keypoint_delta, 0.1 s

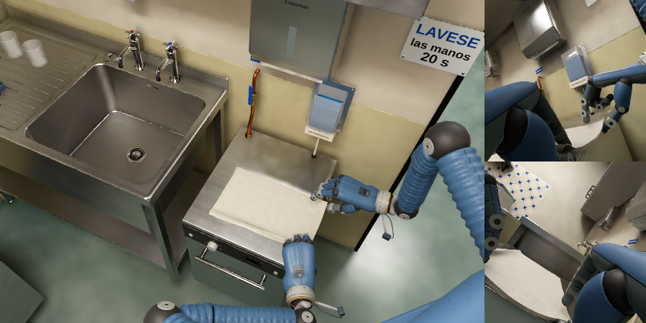R 340 1321 802, -57 78 27, -71 -63 32, 16, tips 27 46 198, 28 106 200, 11 69 120, -18 64 107. L 259 1319 618, 17 70 69, 17 67 -72, 0, tips 29 -58 195, 31 -87 196, 11 -69 109, -18 -66 97. Camera 1335, 2 80 60, 100 -2 0

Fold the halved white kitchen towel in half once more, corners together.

R503497499497496501504502498t500504500i501495500m500500500r500500500 L500497498501504497500498503t499493498i500505498m500500495r500499496
